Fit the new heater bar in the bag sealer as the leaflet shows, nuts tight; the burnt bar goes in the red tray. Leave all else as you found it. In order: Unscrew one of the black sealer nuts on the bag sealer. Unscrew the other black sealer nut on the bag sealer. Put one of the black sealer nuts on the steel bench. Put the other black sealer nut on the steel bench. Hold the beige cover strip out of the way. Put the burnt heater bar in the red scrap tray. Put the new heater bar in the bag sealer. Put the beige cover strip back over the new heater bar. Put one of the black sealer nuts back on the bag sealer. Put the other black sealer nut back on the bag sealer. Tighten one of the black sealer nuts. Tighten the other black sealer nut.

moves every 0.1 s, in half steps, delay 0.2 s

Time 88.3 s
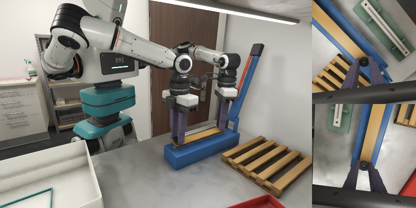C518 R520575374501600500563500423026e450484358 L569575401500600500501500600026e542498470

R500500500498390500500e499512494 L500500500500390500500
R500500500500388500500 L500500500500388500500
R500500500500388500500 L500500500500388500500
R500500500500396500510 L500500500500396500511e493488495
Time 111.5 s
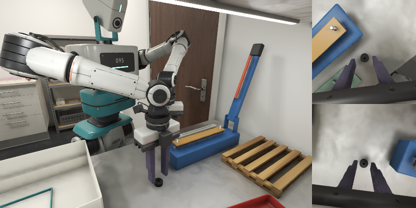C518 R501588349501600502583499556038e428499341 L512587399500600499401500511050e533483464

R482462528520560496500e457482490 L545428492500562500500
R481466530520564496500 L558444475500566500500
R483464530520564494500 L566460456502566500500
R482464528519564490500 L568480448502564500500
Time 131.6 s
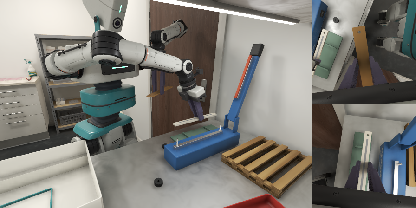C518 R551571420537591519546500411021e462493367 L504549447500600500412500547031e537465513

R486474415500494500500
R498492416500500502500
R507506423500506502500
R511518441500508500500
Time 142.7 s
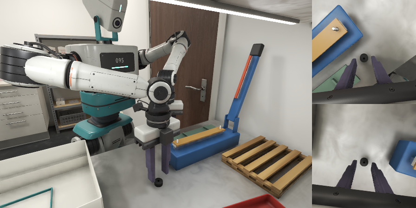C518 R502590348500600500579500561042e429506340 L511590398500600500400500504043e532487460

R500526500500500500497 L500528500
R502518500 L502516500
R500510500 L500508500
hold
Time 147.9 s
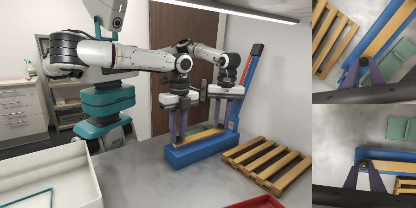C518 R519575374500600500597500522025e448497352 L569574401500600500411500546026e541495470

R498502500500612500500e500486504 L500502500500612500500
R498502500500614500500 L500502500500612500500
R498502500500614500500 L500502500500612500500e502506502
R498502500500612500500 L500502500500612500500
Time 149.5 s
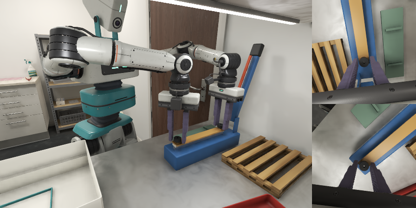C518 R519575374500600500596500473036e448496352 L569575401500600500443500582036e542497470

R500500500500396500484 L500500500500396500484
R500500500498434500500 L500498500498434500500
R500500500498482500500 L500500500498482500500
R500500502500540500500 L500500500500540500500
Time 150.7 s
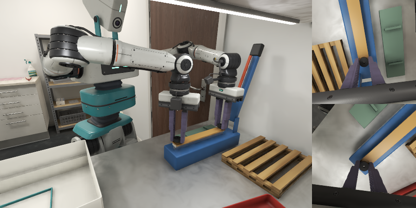C518 R519575374500600500587500451026e448495353 L569575401500600500465500594026e542497470

R498500500500604500510e501484506 L500502500500604500511
R498500500500566500500 L500502500500568500500
R498500500500520500500 L500502500500520500500
R498500500500460500500 L500502500500460500500
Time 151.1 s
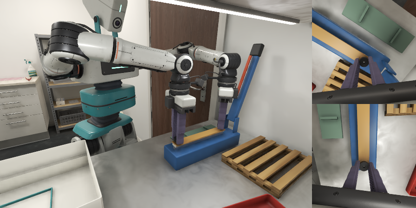C518 R520575374500600500524500403026e449493354 L569575401500600500544500590026e542499470

R500500500500412500500 L500502500500412500500
R500500500500392500500 L502498500500392500500
R500500498500388500500 L500498500498388500500
R500500500500388500500e500508498 L500500500498388500500e500486500
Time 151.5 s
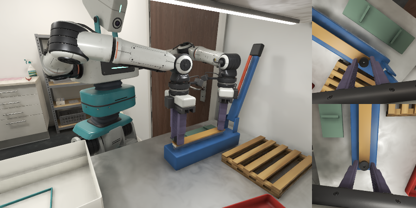C518 R519575374500600500544500410036e449494353 L569575401500600500524500597037e542499470

R500500500500390500500 L500500500500388500500
R500502500500390500500 L500498498500388500500
R500502500500388500500 L500500500500390500500
R500500500500388500500 L500500500500390500500
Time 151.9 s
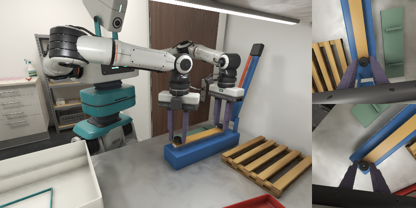C518 R519575374500600500599500483036e448497352 L569575401500600500435500576037e542496470

R500500500498396500484 L500500500500396500484
R500500500498434500500 L500500500500432500500
R500500500500482500500 L500500500500482500500
R498500500500540502500e502490504 L500500500500542500500e500500500
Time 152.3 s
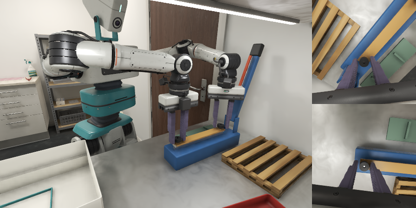C518 R519575374500600500585500552036e448499351 L569575401500600500401500515037e541495469

R498500500500588500500 L500500500500588500500
R498500500500608500500 L500500500500608500494
R498500500502612500500 L500500500500610500500
R498500500502612500500 L500500500500610500500
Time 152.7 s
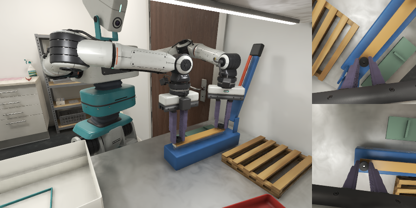C518 R519575374500600500595500532026e448498352 L569575401500600500407500537026e541495469

R498500500500612500500e503484506 L500500500500612500500e502504502
R498500500500612500500 L500500500500612500500
R498500500500612500500 L500500500500612500500
R498500500500612500500 L500500500500610500500
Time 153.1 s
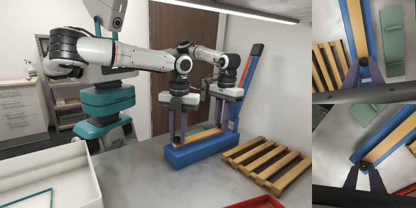C518 R519575374500600500587499451026e448496352 L569575401500600500465500594026e542497470

R498500500500604500500e501484506 L500500500500602500500
R498500500500564500500 L500500500500566500500
R498500500500522500500
hold
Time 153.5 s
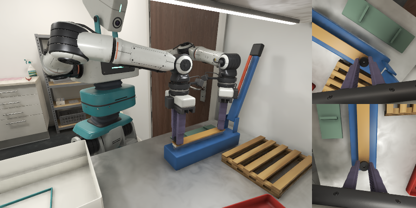C518 R519575374500600500518499402026e449492354 L569575401500600500549500587026e543499471

hold
R498498500500502502510 L500498500500502500511
R498498500500496502500 L500496500500496500500
R498498500500456500500 L500496500500456500500
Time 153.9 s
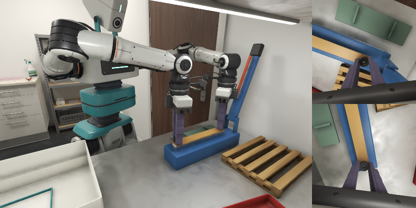C518 R519575374500600500513500401026e449492354 L569575401500600500553500585026e543499471

R500496500500412500500 L500496500500412500500e496488498
R500496500500392500500 L498498500500392500500
R500500500500388500500 L500500500500390500500
R500502500500388502500 L500502500500390500500
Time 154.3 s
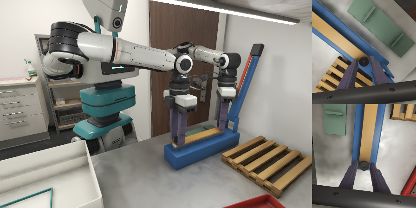C518 R519575374500600500553500415036e449493353 L569574401500600500513500599037e542498470

R500500498500388500500 L500500500500388500500
R500500500500390500500e500506498 L500500500500388500500
R500500500500390500500 L500500500498390500500
R500500500500388500500 L500500500498390500500e496484498
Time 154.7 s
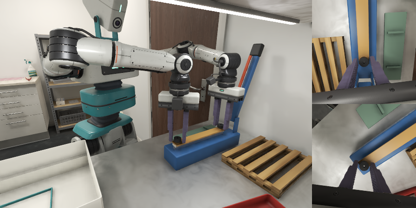C518 R519575374500600500599500483036e448497352 L569575401500600500435500576037e542497470

R500500500500396500484 L500500500500396500484
R500500500500434500500 L500498498500434500500
R500502500498482500500 L500500500500482500500
R500500500498540500500 L500502502500540500500
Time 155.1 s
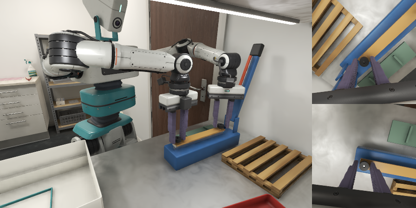C518 R519575374500600500582499557036e448499352 L569575401500600500400500509037e541494469

R500500500500586500500 L500502502500586500500
R498500500500608500500e500484504 L500502502500608500500
R500500500500612500500 L500502502500612500494
R500500500500612500500 L502502502500612500500
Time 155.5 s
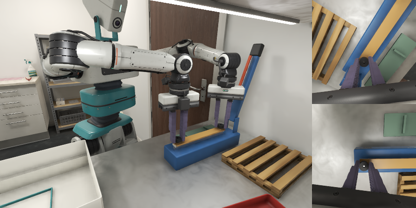C518 R519575374500600500598500522026e448498352 L569574401500600500411500546026e541495470

R498500498500612500500 L502502500500610500500
R498500498502612500500 L502502500500610500500
R498500500502612500500e500484504 L502502500500612500500
R498500500500610500500 L502502500500612500500
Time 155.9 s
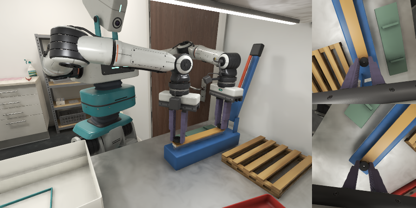C518 R519575374500600500581500442026e449496353 L569575401500600500475500597026e542497470

R498500500500604500510 L502502500500604500511e500502502
R498500500500568500500 L502502500500566500500
R498500500500518500500 L502502500500518500500
R498500500500458502500 L502502500500460500500
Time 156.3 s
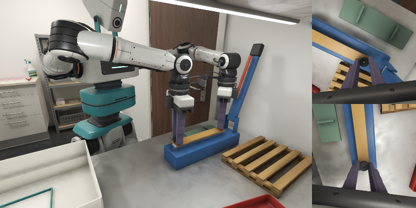C518 R519575374501600500517500402026e449493353 L569575401500600500550500587026e542499470

R502500500500412500500 L502502500500412500500
R502500500500392500500 L500500498500392500500
R500500500500390500500 L500498498500388500500
R500500498500390500500 L500498498500388500500
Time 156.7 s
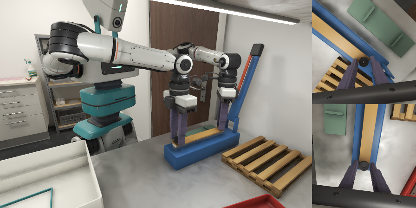C518 R519575374500600500554500416036e448494353 L569575401500600500513500599037e542499470

R500500500500388500500 L500500500500388500500e494486503
R500500500500388500500e498506498 L500500500500390500500
R500500500498388500500 L500498500500390500500
R500500500498390500500 L500500500500388500500
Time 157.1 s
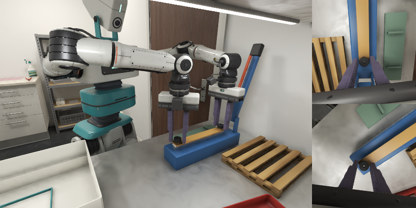C518 R519575374500600500599500483036e448497352 L569575401500600500435500576037e542497470

R500500500500396502484 L498502500500396500484
R500500500500434500500 L500500500500434500500
R500500500500482500500 L500498500500482500500
R500500500500540500500 L500500500500540500500
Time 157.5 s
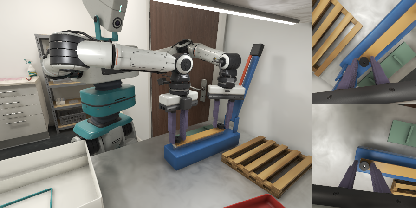C518 R519575374500600500582500557036e448499352 L569575401500600500400500509037e541495469

R498500500500588500500 L500500500500588498500
R498500500500608500500e500484504 L500500500500608498500
R498500500500612500500 L500500500500610500494e502506502
R500500500500612500500 L500500500500612500500
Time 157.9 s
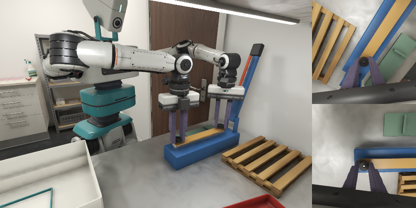C518 R519575374500600500598500522026e448499352 L569575401500600500411500546026e541496470

R500500500500610500500 L500500500500612500500
R498500500500610500500 L500500500500610500500
R498500500500612500500 L500500500500610500500
R498500500500612500500 L500500500500612500500e502506502
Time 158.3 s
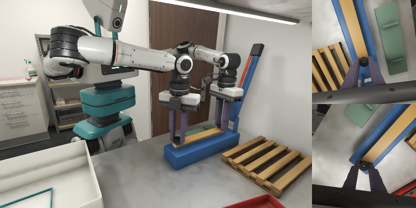C518 R519575374500600500582500442026e449496353 L569575401500600500475500597026e542497470

R500500500500604500510 L500500500500604500510
R500500500500566500500 L500500500500566500500
R500500500500518500500 L500500500500520500500
R500500500500460500500e498498500 L500500500500460500500
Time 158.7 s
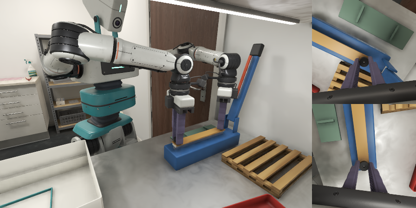C518 R519575374500600500518500402028e449494353 L569575401500600500550500587026e543499471

R500500500500414500500 L500500500500412500500
R500500500500392500500 L500500500500392500500e496488496
R500500500500388500500 L500500500500390500500
R500500500500388500500 L500500498500388500500
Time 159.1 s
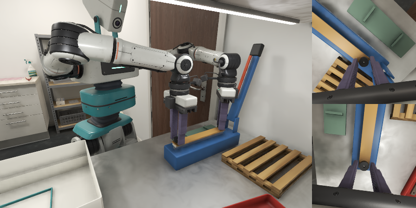C518 R519575374500600500562500421036e449494353 L569575401500600500503500600036e542498470

R500500500500388500500 L500500500500388500500
R500500500500390500500 L500500500498390500500
R500500500500390500500e500506498 L500500500498390500500
R500500500500388500500 L500500500500388500500
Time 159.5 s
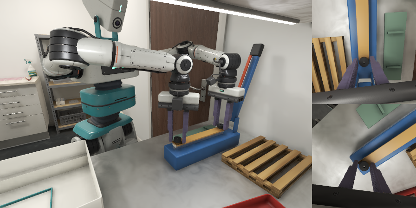C518 R519575374500600500599500484036e448497352 L569575401500600500435500576036e542497470

R500500500500396500484 L500500500500396500484e493486495
R500500500500434502500 L500500500500434500500
R500500500498482500500 L500498500500482500500
R500500500500540500500 L500500500500540500500
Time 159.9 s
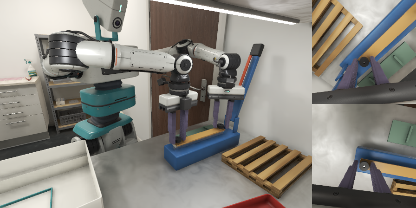C518 R519575374500600500580500559028e448499352 L569575401500600500400500506026e541494469

R498500500500588500500 L500500500500588500500
R498500500500608500500 L500500500500608500500
R498500500500610500500e500484504 L500500500500610500500
R500500500500612500500 L500500500500610500500
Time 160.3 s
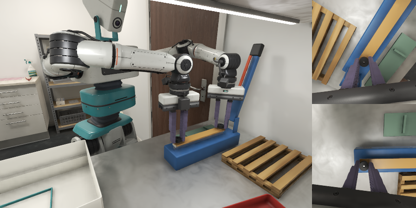C518 R519575374500600500598500522026e448498352 L569575401500600500411500546026e541495470

R500500500500612500500 L500500500500612500500
R498500500500612500500 L500500500500612500500
R498500500500612500500 L500500500500612500500
R498500500500610500500e500484504 L500500500500612500500e500502500
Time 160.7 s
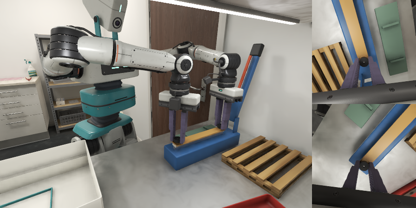C518 R519575374500600500575500434026e449495353 L569575401500600500485500599026e542498470

R500500500500604500500 L500500500500604500500
R500500500500566500500 L500500500500564500500
L500500500500522500500
hold
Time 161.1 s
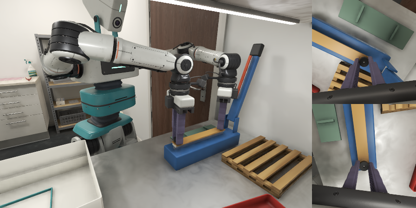C518 R519575374500600500515500401026e449493354 L569575401500600500552500586026e543499470

hold
R498500500500502500510 L500500500500502500510
R498500500500496500500 L500500500500496500500
R500500500500456500500 L500500500500456500500
R500500500500412500500 L500500500500412500500
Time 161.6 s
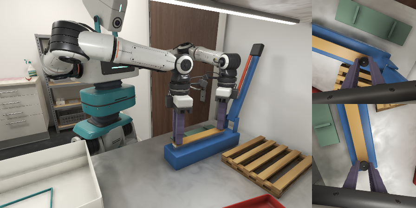C518 R519575374500600500513500401026e449493354 L569575401500600500554500584026e543499471

R500500500500392500500 L500500500500392500500
R498500500500390500500 L500500500500390500500
R500500498500390500500e498506496 L500500500500390500500e495490494
R500500500500388500500 L500500500500388500500
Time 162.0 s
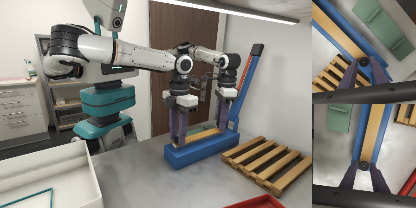C518 R519575374500600500562500422036e449495353 L569575401500600500503500600036e542498470

R500500500500388500500 L500500500500388500500
R500500500500390502500 L500500500498390500500
R500500500500390500500 L500500500500390500500
R500500502500396500484 L500500500500396500484e493486495
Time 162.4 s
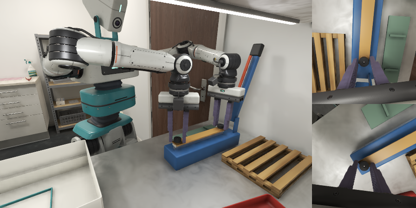C518 R519575374500600500600500494036e448497352 L569575401500600500427500569036e542497470

R500500500498432500500 L500500498500434500500
R500500500500480500500 L500498500500482500500
R500500500500540500500 L500500502500540500500
R500500498500588500500e502486504 L500500500500586500500
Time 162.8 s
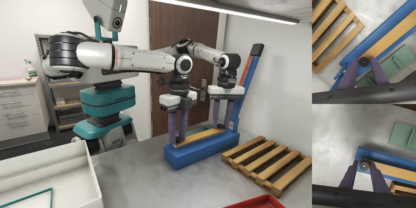C518 R519575374500600500580500560036e448499352 L569575401500600500400500506036e541494469

R500500498500608500500 L500500500500608500500
R500500498500612500500 L500500500500612500500
R500500498500612500500 L500500500500612500500
R498500498500612500500 L500500500500612500500
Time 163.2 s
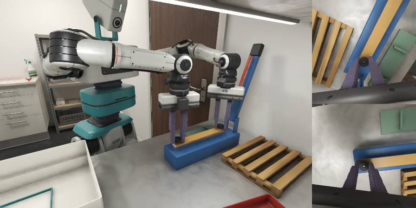C518 R519575374500600500599500512026e448497352 L569575401500600500417500555026e541496470

R498500498500612500500e503484506 L500500500500610500500
R498500498500612500500 L500500500500610500500
R498500498502612500500 L500500500500612500500
R498500498502604500510 L500500500500604500510
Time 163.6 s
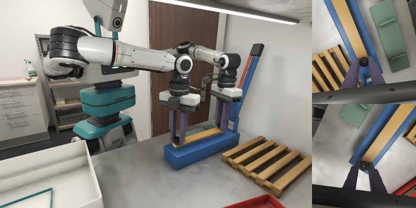C518 R520575374500600499568499426026e449494353 L569575401500600500495500600026e542499470

R498500500500566500500 L500500500500566500500
R498500500500518500500 L500500500500518500500
R498500500500460502500 L500500500500460500500e496488498
R498500500500412502500 L500500500500412500500
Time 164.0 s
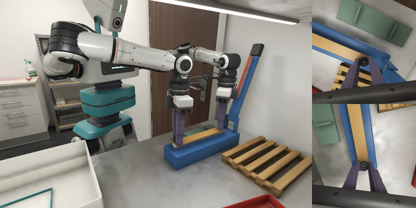C518 R520575374500600500515499401026e449493353 L569575401500600500552500585026e543500471

R500500500500392500500 L500500498500392500500
R500500498500390500500e498508496 L500502500500390500500
R500500500500388500500 L500500500500390500500
R500500500500388500500 L500498500498388500500
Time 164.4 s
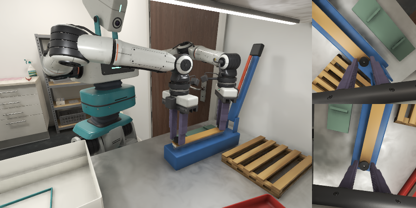C518 R519575374500600500562500422036e448495353 L569575401500600500503500600036e542498470

R500502500500388500500 L500498500498388500500
R500500500500390500500 L500500500500388500500
R500500502500390502500e500504500 L500500500500390500500
R500500500500396500484 L500500500500396500484
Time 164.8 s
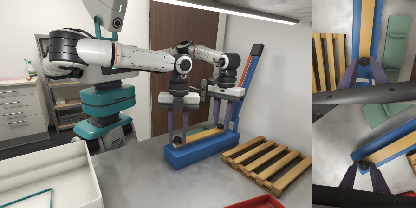C518 R519575374500600500600500494036e448498352 L569575401500600500428500569036e542497470

R500500500500432500500 L498500500500434500500
R500500500500482500500 L498500500500482500500
R502500500500540500500 L500500500500540500500
R500500498498588500500 L500500500500588500500e500500498
